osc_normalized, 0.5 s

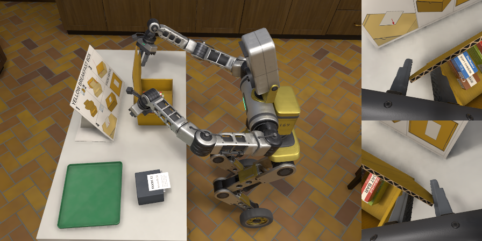R 606 -354 162, 36 28 -89, 64 -77 1, 29. L 617 -8 157, 40 -38 -84, -68 -73 0, 32. Base. Camera 460 991 1287, -4 -64 -77, -100 3 2

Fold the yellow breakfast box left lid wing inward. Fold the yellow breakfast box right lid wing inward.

[-0.175, 0.035, -0.006, 0.007, 0.000, -0.178, 0.75, -0.171, -0.027, -0.003, 0.007, -0.001, 0.180, 0.75, 0.000, 0.000, 0.000]
